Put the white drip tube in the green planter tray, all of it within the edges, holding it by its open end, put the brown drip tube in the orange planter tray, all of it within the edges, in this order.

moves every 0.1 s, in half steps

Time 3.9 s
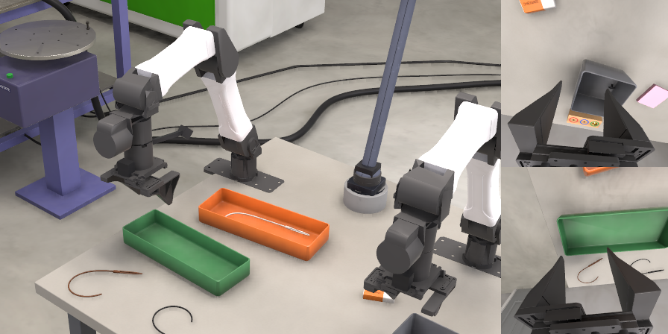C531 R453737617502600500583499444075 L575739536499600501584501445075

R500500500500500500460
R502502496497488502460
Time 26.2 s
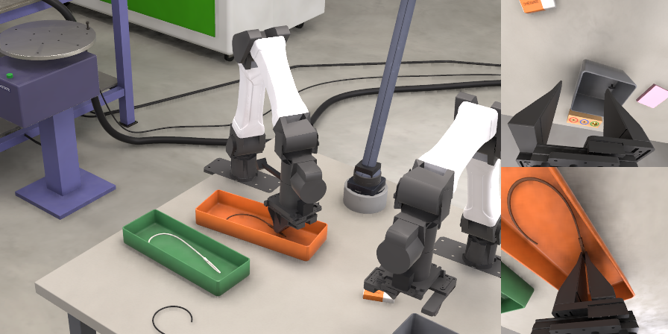C531 R515763627497600503580500560005 L575739536499600501584501445075

R498512504504496502510
hold
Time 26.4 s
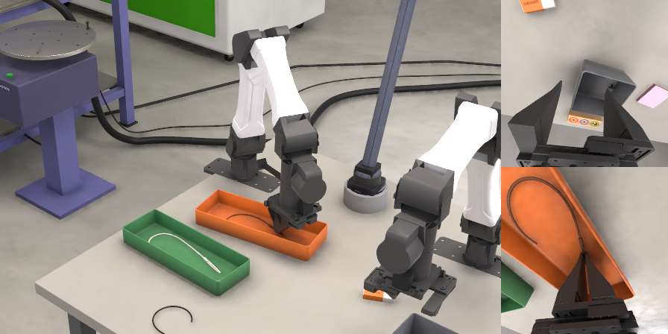C531 R515763627497600503580501561014 L575739536499600501584501445075

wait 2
R497508506
R494482513505498504500
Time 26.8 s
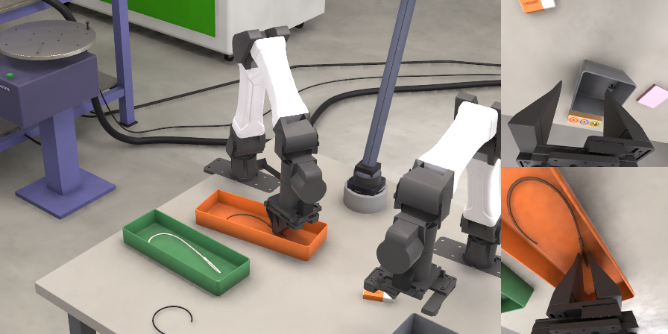C531 R515763627497600503579500561015 L575739536499600501584501445075

R489450520507498505500
R486408531511498507500
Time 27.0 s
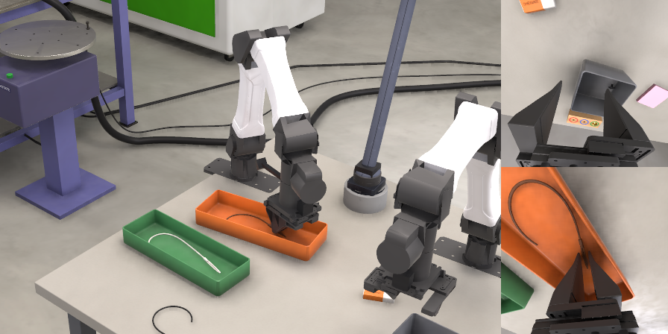C531 R515762628496600505579500561015 L575739536499600501584501445075

R485364537511498507500
R488328528505498504500
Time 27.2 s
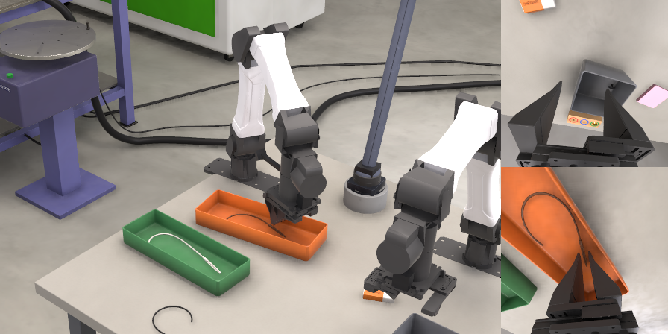C531 R514756629495600508579499561015 L575739536499600501584501445075

R491316524498498501540
R494340517493498500540
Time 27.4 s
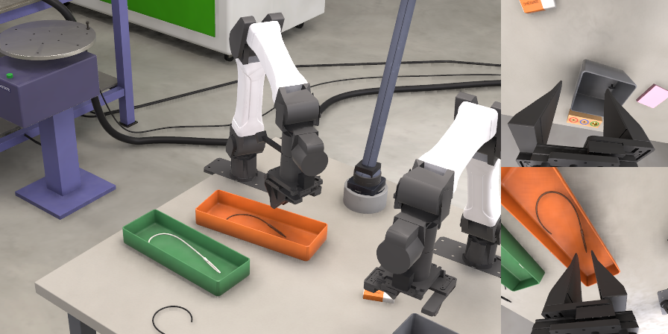C531 R514744628496600504579500561034 L575739536499600501584501445075

R497378511493498500540
R496422509496498500530
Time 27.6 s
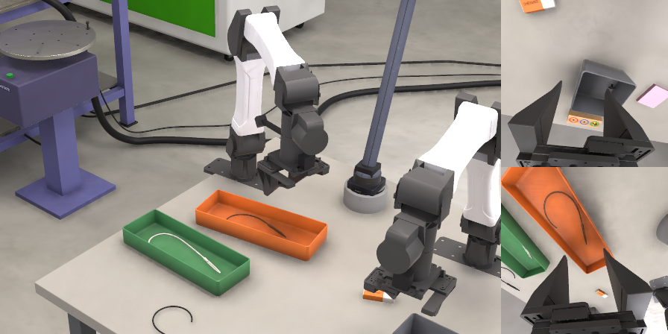C531 R514735629497600502579501561073 L575739536499600501584501445075

R497454506
hold
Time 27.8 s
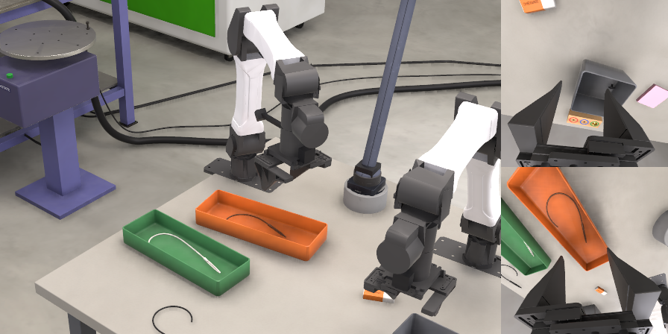C531 R514733629497600502579501561075 L575739536499600501584501445075

hold
hold
